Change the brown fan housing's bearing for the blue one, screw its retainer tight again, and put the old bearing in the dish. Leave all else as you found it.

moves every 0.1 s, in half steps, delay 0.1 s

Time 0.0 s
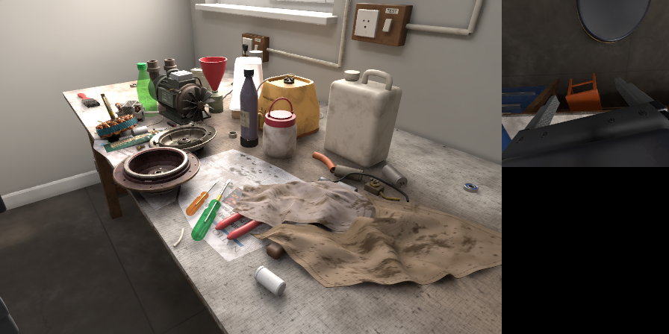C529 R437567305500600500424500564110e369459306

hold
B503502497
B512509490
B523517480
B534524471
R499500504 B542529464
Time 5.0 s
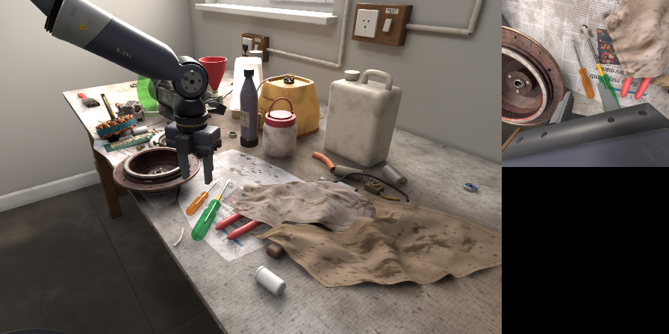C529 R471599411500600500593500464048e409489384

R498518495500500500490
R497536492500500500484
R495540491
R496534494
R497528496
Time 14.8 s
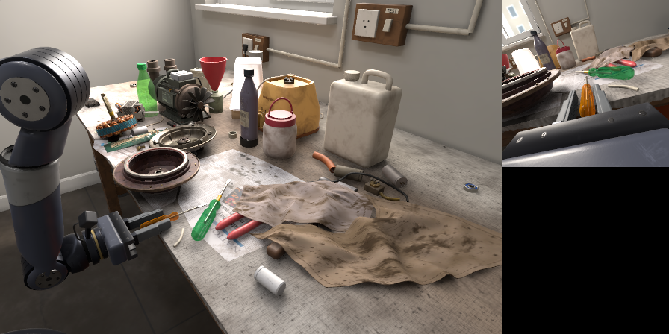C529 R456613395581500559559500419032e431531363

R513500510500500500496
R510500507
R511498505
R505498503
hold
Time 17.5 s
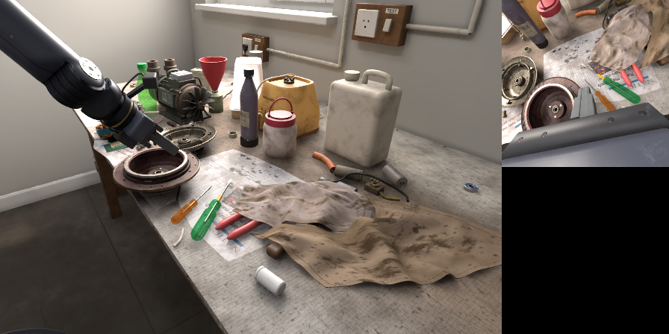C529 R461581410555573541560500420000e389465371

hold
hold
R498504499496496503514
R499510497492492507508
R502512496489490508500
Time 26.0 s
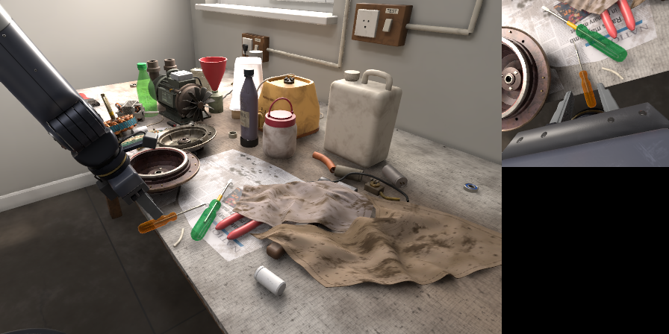C529 R450604391535590525558500419044e400473369

R497498496506500492500
R496498498506500492500
R496496500507500490500
R495496497511500485500
R494496495515498478500
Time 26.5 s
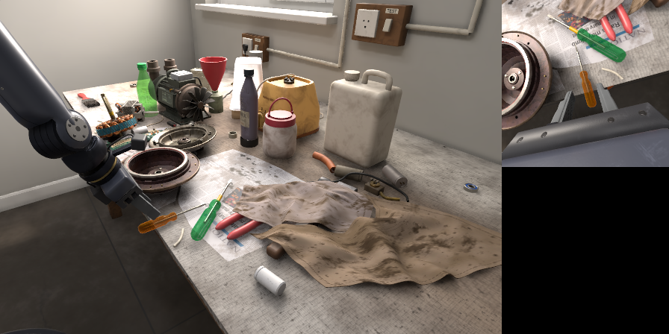C529 R449604390542586530558501418044e400473367

R493494492522500468500
R490492489527500462500
R487490485528500460500
R487490490526500464500
R488492492521500470500
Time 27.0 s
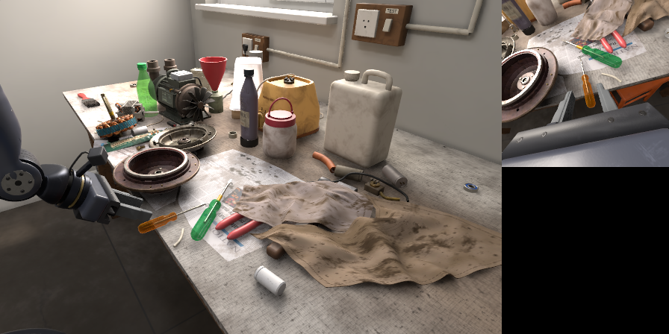C529 R446602387567557548558500419044e412484360

R492494494515500478500
R495496497510500489500
hold
hold
hold
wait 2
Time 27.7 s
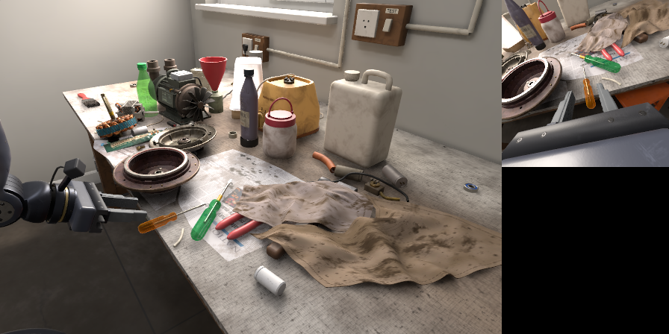C529 R445601387572547551558500418044e417490357

hold
R499502502
hold
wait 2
R502504501503500493500
R505512504509500485503
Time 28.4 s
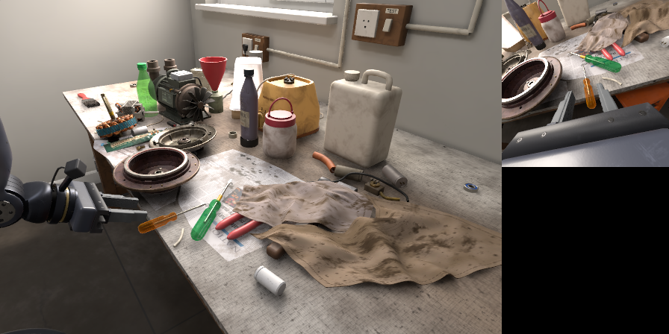C529 R445602387572547551558500418044e417491357

R508520506514498480500
R512522508517498477495
R512524508519500474500
R510526507520500472497
R508526506520498472500
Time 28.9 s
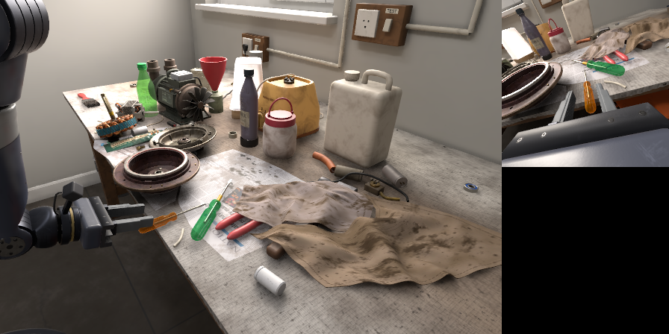C529 R448607389579525557558500419041e427511356

R510524507519498474495
R521518516516500481500
R532512526510500489497
R535506525
R528502520501500498500
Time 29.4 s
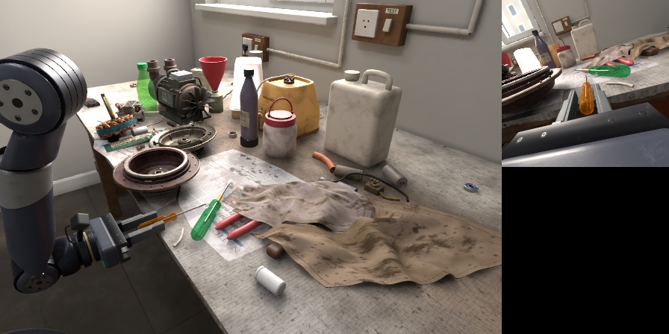C529 R454613394581500559559500419032e431532361

R520500514
R513500510500500500496
R511500510
R509500509
R506500505
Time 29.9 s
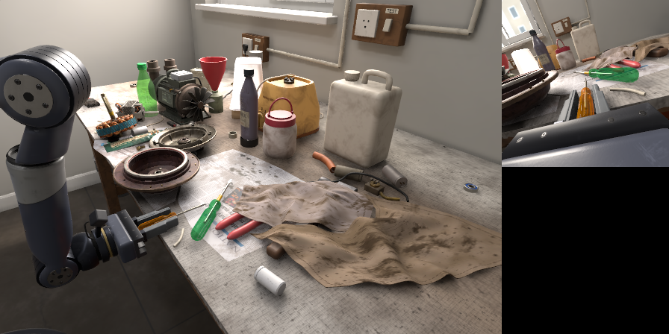C529 R459613397581499559559500419028e431531364

hold
hold
R500498500500500500472
hold
hold
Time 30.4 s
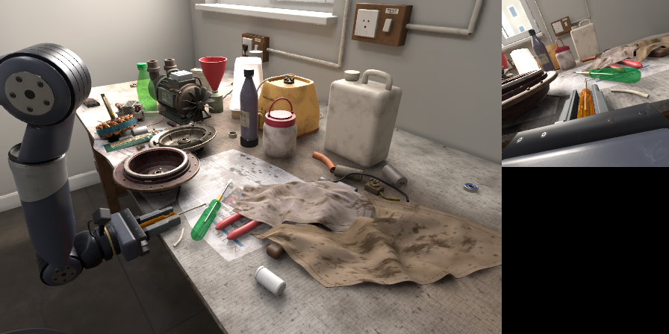C529 R460613397581500559559500419022e431531365

hold
hold
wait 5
R501478498498500504500
R504456502494500508500
R512440508484500521500
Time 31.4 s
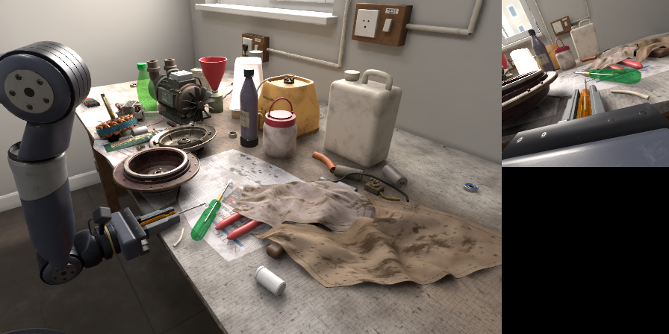C529 R460610397581502559559500419019e430524365

R517430515475500535500
R513426519470500541500
R504428524468500545500
R497438525468500545500
R490444526469500543500
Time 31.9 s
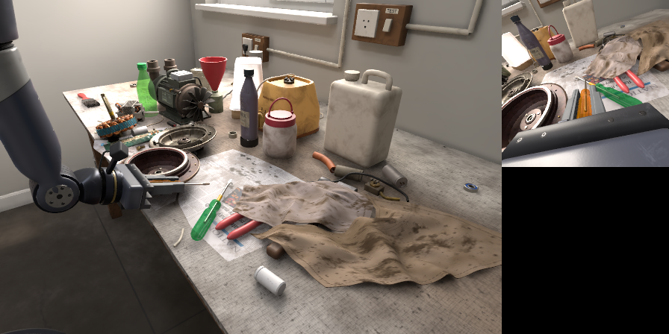C529 R464593402574538555559500420019e413487368

R486452525471498537500
R486458520474498532500
R487472514480498524500
R491480509486498516500
R495486506490498511500
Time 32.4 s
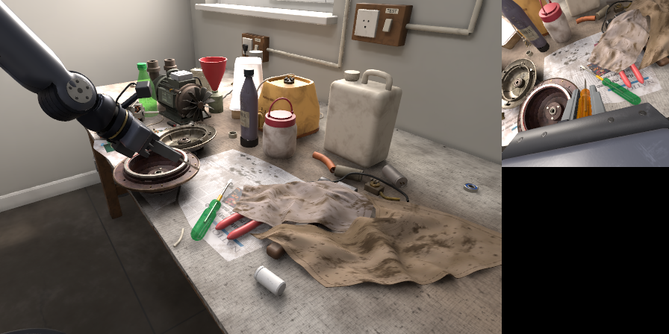C529 R460581409555572542561499421019e388464370

R497490507491498509500
R496490509494498508500
R494492508494498508500
R491492509494496508500
R490490511491494509500
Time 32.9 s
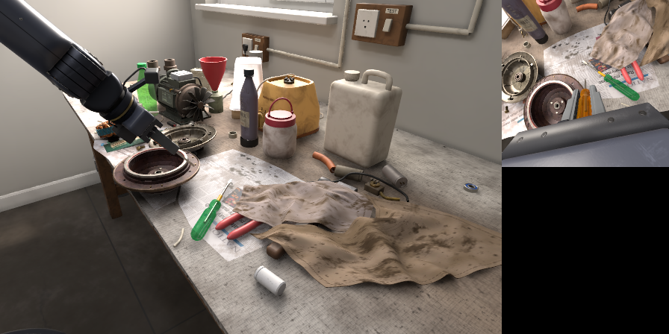C529 R459578411549579538562499422019e385463371

R486488516488492512500
R482488520484490515500
R471488533476480522500
R459488549468468527500
R451488557460462528500
